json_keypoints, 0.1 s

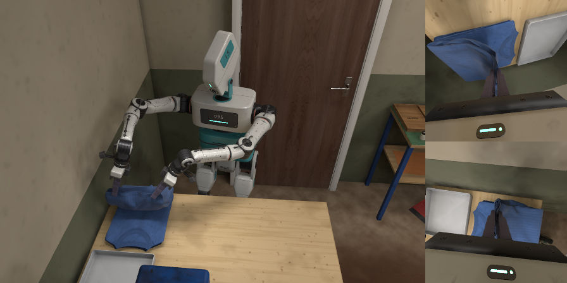R 658 -361 224, 23 -27 -94, -96 -20 -18, 7. L 622 -179 218, 26 -56 -79, 96 20 17, 6. Base. Camera 1553 394 1387, -74 -23 -63, -27 96 -3
{"right": {"points": [630.7, -328.9, 336.0, 671.0, -358.1, 225.9, 644.8, -363.6, 221.2]}, "left": {"points": [591.6, -112.1, 312.6, 635.0, -176.6, 220.2, 609.6, -181.9, 215.7]}, "base": [0.0, 0.0, 0.000]}

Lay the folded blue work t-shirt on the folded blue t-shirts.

{"right": {"points": [635.7, -326.4, 337.8, 676.2, -355.6, 227.9, 651.1, -360.8, 223.2]}, "left": {"points": [596.2, -109.4, 314.1, 639.9, -174.2, 222.2, 616.1, -179.0, 217.6]}}
